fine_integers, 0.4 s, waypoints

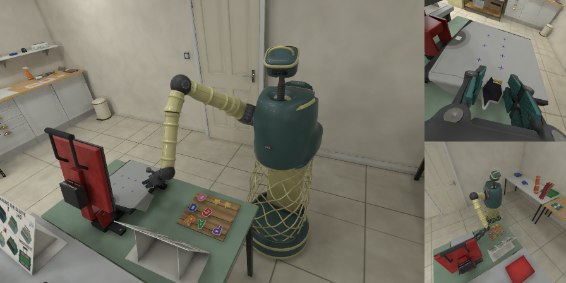R 752 -511 202, 11 -79 -61, -99 -14 0, 48. Base. Camera 1267 528 1149, -61 -57 -55, -62 78 -11
75184,-51138,20201,17993,-15717,8927,4762,0,0,0

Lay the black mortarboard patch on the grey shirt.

81958,-65748,19251,18407,-15362,9094,4286,4,0,1
